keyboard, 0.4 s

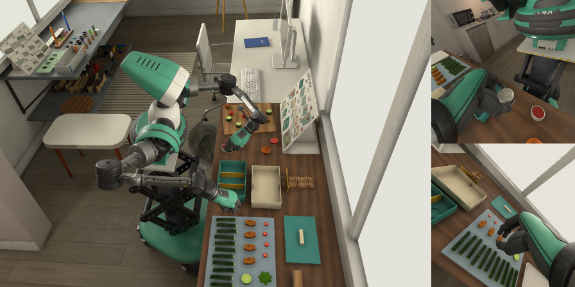R -28 1158 833, -1 100 0, 100 1 9, 13, tips 15 33 125, 24 61 125, 6 61 125, -10 40 66, -21 39 59. L -15 1251 1286, -40 90 20, 63 11 77, 24, tips 15 -19 125, 16 -72 126, 6 -44 70, -10 -41 62, -22 -39 57. Base. Camera 2214, -5 69 72, 100 7 0

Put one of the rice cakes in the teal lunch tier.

L> a14 f12 s68 e14 x15
